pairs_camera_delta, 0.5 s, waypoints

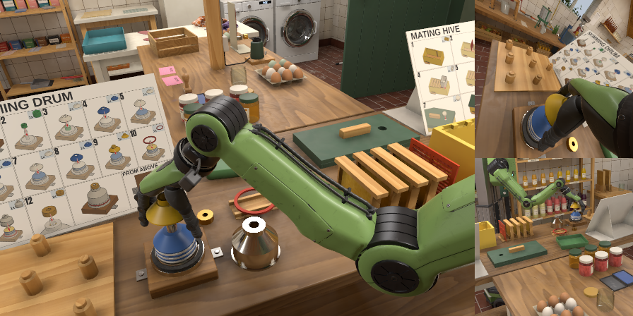R -115 114 590, 7 85 52, -92 -15 37, 88, tips 15 -3 126, 21 99 126, 4 101 125, -12 97 122. Base. Camera 1362, -7 -85 -52

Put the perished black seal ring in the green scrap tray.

position x=-3 y=-34 z=-22 rotation rx=+0.0 ry=+0.1 rz=-0.1 grip=-2 thumb thumb_x=+0 thumb_y=+1 thumb_z=+1 index index_x=+0 index_y=-1 index_z=+0 middle middle_x=+0 middle_y=+0 middle_z=+0 ring ring_x=+0 ring_y=+0 ring_z=+0 | base forward=+0 left=+0 turn_left=+0.0
